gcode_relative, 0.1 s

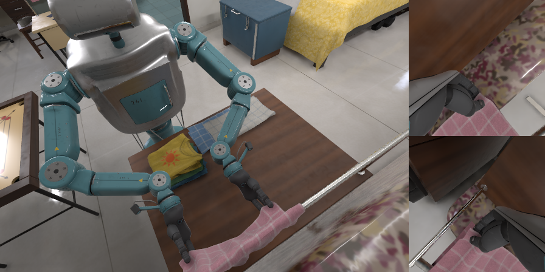R 765 -119 890, 86 0 50, 50 0 -86, 0, tips 15 43 122, 21 54 124, 4 53 123. L 772 134 874, 86 0 51, -51 0 86, 0, tips 17 -43 122, 21 -56 125, 5 -55 123. Base. Camera 839 -39 1430, -55 21 -81, 51 85 -12

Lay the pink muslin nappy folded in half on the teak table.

T1 G91 G1 X-5.0 Y-0.4 Z2.3 A0.0 B0.6 C0.0 S0.0
T2 G91 G1 X-5.2 Y0.6 Z2.3 A0.0 B0.4 C0.0 S0.0
